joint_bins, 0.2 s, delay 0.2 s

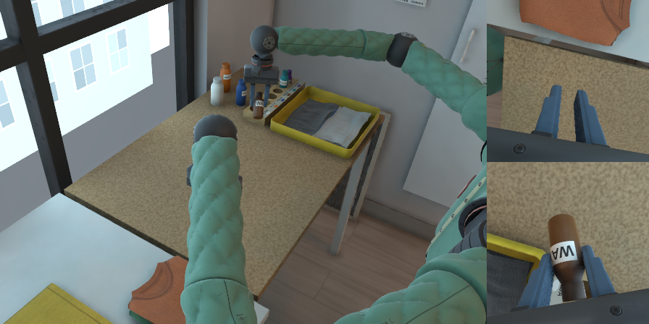R joints 89 45 -82 95 98 -93 110, 820 -217 896, -8 15 -99, 86 50 0, 33. L joints 105 68 -93 124 100 -95 -34, 618 344 952, 0 0 -100, 100 0 0, 16. Torso joints 501. Base. Camera 225 941 1661, 38 -69 -62, -85 -52 6

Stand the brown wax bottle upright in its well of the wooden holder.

132 129 124 130 114 124 127 66 128 128 128 128 128 128 128 38 128 128 128 128
